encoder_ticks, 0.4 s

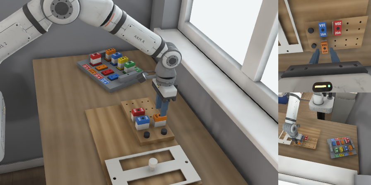R joints 5 50 75 0 56 -5, 714 -58 102, 0 0 -100, 0 100 0, 35. Torso joints 503. Camera 309 -837 776, 31 76 -57, 94 -32 7
2105,2613,2898,2048,2680,1992,35,503

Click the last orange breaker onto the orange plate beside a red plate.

2105,2619,2899,2046,2672,1992,35,503
